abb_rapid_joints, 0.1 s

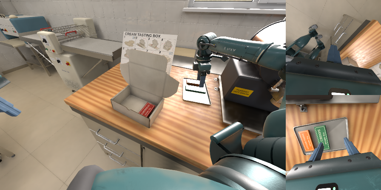R joints 116 73 -119 82 -90 97 -46, 423 -535 106, -14 -15 -98, -79 61 2, 66. L joints 113 54 -103 96 -67 88 -79, 468 245 182, -2 -19 -98, 86 -51 8, 0. Torso joints 390. Base. Head -25 41. Camera 106 -35 441, 68 -31 -66, -42 -91 0
T_ROB_R: MoveAbsJ [116.0,72.8,-118.6,81.6,-89.6,96.6,-45.8], vmax, fine, tool0;
T_ROB_R: g_MoveTo 66.0;
T_ROB_L: MoveAbsJ [113.5,53.7,-102.8,95.8,-66.6,88.3,-79.5], vmax, fine, tool0;
T_ROB_L: g_MoveTo 0.0;
Set_torso [390.2];
Set_base [0.0,0.0,0.0];
Set_head [-24.6,41.3];

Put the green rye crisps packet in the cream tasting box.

T_ROB_R: MoveAbsJ [110.3,66.1,-119.2,68.5,-89.2,92.4,-49.6], vmax, fine, tool0;
Set_base [0.0,-0.1,0.0];
